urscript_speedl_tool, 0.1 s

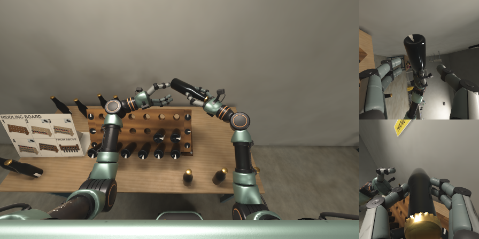R 57 402 469, -73 -4 69, 66 25 71, 42, tips 0 -29 145, 12 30 147, -12 29 146. L -53 403 475, 92 -8 38, -1 -98 -17, 73, tips 0 45 145, 12 -45 147, -12 -45 147. Base. Head 0 52. Camera 862, 0 78 62, 100 0 0

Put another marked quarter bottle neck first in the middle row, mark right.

speedl(in_tool([0.003, -0.011, 0.002, -0.03, 0.07, -0.03]), a=5) # right
rq_move(201) # right
set_thumb([0.000, 0.000, 0.000]) # right
set_index([0.000, 0.000, 0.000]) # right
set_middle([0.000, 0.000, 0.000]) # right
speedl(in_tool([-0.001, 0.016, 0.008, 0.03, -0.02, -0.16]), a=5) # left
rq_move(107) # left
set_thumb([0.000, 0.000, 0.000]) # left
set_index([0.000, 0.000, 0.000]) # left
set_middle([0.000, 0.000, 0.000]) # left
set_base([0.000, 0.000, 0.00])
set_head([0.00, 0.00])
